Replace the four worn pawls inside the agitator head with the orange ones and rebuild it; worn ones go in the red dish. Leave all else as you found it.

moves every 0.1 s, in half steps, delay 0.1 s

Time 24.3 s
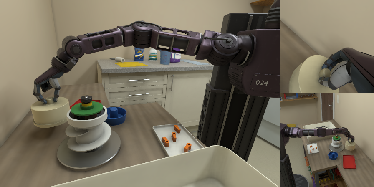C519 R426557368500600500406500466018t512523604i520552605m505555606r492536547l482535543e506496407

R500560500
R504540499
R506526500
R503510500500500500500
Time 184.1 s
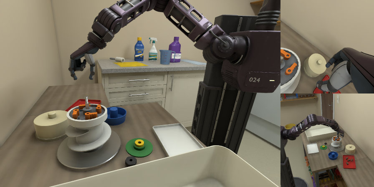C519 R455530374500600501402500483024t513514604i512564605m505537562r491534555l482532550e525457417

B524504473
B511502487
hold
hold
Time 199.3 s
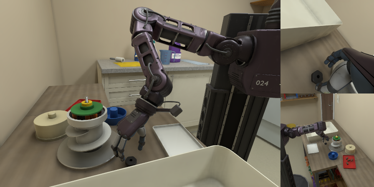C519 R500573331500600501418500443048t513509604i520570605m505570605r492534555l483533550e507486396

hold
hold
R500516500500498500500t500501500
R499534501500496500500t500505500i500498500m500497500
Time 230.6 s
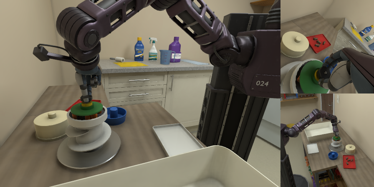C519 R466539350500600500478500598025t512520604i521558605m505558605r491536547l482535543e520466364

R501498499500500500500
hold
Rt502511498i499494499m500494498
R501498499500496500500t500499500i500499500m500499500
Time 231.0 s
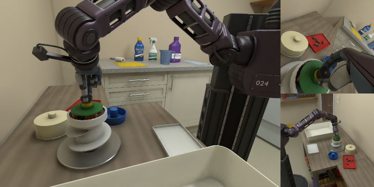C519 R466539350500600501478499598025t512520604i521558606m505558606r491536547l482535543e520466364

R501498499500486500500t500498500i500502500m500502500
R501500499500470500500t500496500i500504500m500504500
R501500499499446501500t500493500i500507500m500507500r500500501l500500501e513468521
R501498501499420499500t501495500i499506499m500507499r500497503l501498503e509460551
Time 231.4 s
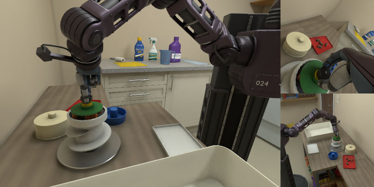C519 R466539349500600500452499588037t512514604i521564606m505564606r491536547l481535543e522462366

R503496503499404499500t501497500i499503499m500504499r500498505l500499503e496470589
R501498501500396500500t501500500m500501500r500499503l501498505
R501500501499396501500m500499500r500500502
R503498500500396500500r500500502l501499503
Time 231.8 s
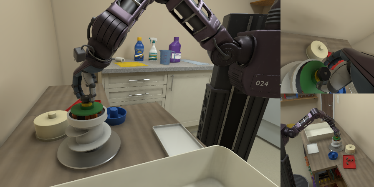C519 R466539349500600500406500533040t513513604i520565605m505566605r492534552l482533548e522456384

R504500499500396500500
R503500500500396500500r500500502l500500501
R503500500500404500500r500500502l500500501
R501498499500414500500l500500501
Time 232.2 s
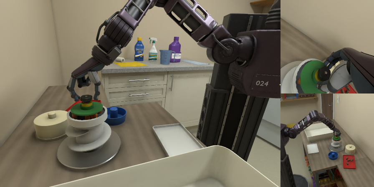C519 R466539349500600500404501472039t513513604i520565605m505565605r492534554l482533549e522457402

R500498500500424500500r500500502e490530555
R500498500500426500500
R499498501501424501500
R501500501501422501500
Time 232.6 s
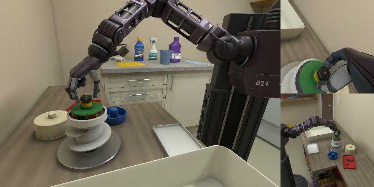C519 R466539350500600500431500427039t513513604i520565605m505565605r492534555l482533550e518468416

R501500499500410500500
R504500496500400500500
R504498493500392500500
R504498496500396503500
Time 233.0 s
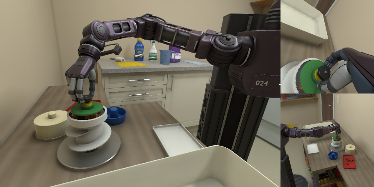C519 R466539350501600500491500400039t513513604i520565605m505565605r492534555l482533550e511490420

R503498497499430501500
R503498500500470500500
hold
R501498501501500501500
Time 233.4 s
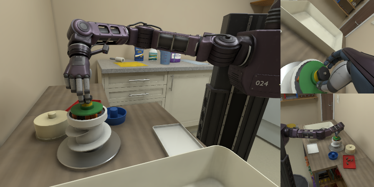C519 R466539349501600500523500403039t513513604i520565605m505565605r492534555l482533550e508495414

hold
Rt500505500i500496500m500495500
hold
R503500500t500505500m500495500
Rt500504500i500496500m500495500
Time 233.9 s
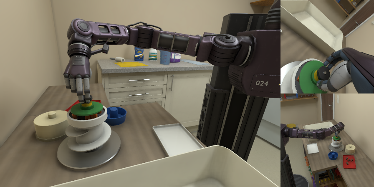C519 R466539349500600500522500403032t513517604i520562605m505561605r492534555l482533550e508495414

Rt500499500m500495500
Ri500496500m500495500
Rt500504499i500499500m500499499
Rt501514497i499496499m500495498r500500498l500500499
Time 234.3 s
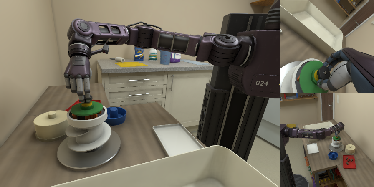C519 R466539349500600500522500403029t513516605i520559605m505558606r492534555l482533550e508495414

Rt502522494i499492498m500492496l501500498
Rt502522494i499490498m500490496r500500497
R501498499500520500500t502521494i499489497m500489496l501501498
R501498499501562501500r500500498l501500498
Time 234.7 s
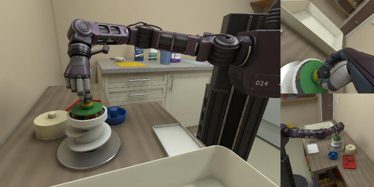C519 R466539349500600500518500402026t513519604i520559605m505557605r492534553l483533548e509495415

R503498500501594501500r500500498e531438548
R503500500500604500500t502522494r500500498l500500498
R501500501499600501500e533398496
R503498500499592501500r500500498l500500498
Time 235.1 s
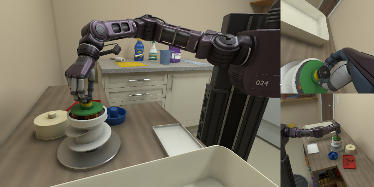C519 R466539350500600501460501408025t512520604i520558605m506557605r492534551l483533546e515479421

R503498500499582501500
R501498499500576500500
R503498497500576500500m499489496r500501498l500501499
R503500497500578500500e513458425
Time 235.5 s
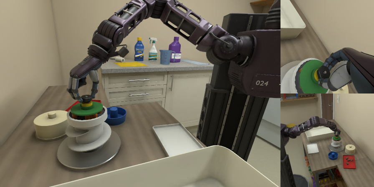C519 R466539350500600501417501445025t512520604i520559605m506557605r492533549l482533544e522457404

R503500497497584500500
R501498499497596500500
R501498499499608501500e496500419
R501498499501614501500t505521493r500501499l500501499
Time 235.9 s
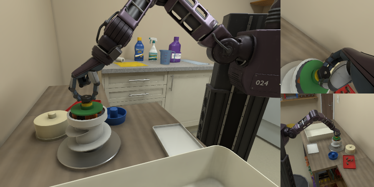C519 R466539350501600500400500504025t511520604i520558605m505557605r492534548l482534544e522455391

R501498499501612501500
R501498499499612501500e489530415
R500498500499612501500e491538412
R500498500500612500500e494546409
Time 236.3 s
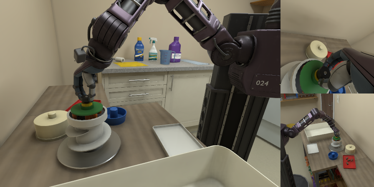C519 R466539350499600501432499573025t512520604i520558605m505557605r492535547l482535543e521460373

R501498499499594499500e498544422
R501498499497552500500
R501498499497516500500
hold
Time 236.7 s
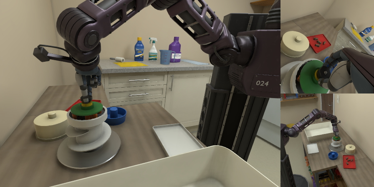C519 R466539349500600501478499597025t512520604i520559605m505557605r492535547l482535543e521466363

hold
R500498500500498500500t503517496i498491498m500491497r499501500
R500498500500494500500t501506499i499497499m500497499r500501500
R500498500499480501500t500499500i500501500m500501500r500499500
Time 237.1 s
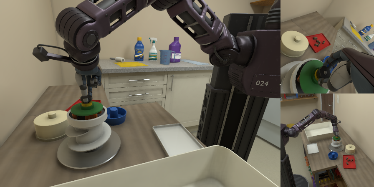C519 R466539349500600501475499597027t512519604i520559605m505558605r492536547l482535543e521465363

R501498499497462500500t500497500i501503500m500503500r500499500
R500498500499432499500t500495500i501505500m500505500
R500498503500410500500t500494500i500506500m500506500r500499502l500498502e500466574
R501498501500398500500t500496500i500503500m501505500r500499505l500498505e494470596
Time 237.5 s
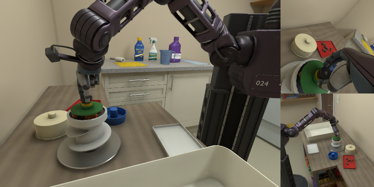C519 R466539349500600501431500572037t512514604i520565605m504564605r492534548l482534544e522459372

R503498500499396499500m501503500r500500504l500499503
R503498500500396500500r500500503l500500502
R504500499500394500500r500500502l501500501
R503500500500396500500m500499500l500500501e503500582
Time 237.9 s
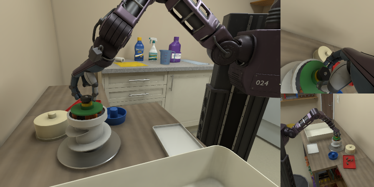C519 R466539349500600501401500516039t512513604i520565605m505566605r492534552l482533547e522455390

R503498500500396500500r500500502l500500501
R501498501499410501500r500500502l500500501
R501500499499422501500l500500501
R500500500500430500500r500500502l500500501
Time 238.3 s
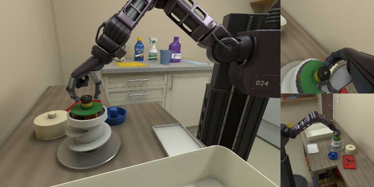C519 R466539349500600500412500453039t512513604i520565605m505565605r492534554l482533548e521458405

R500498500500428500500l500500501
R500498500500424500500l501500501
R503500500503416500500l501500502
R503500497501406501500
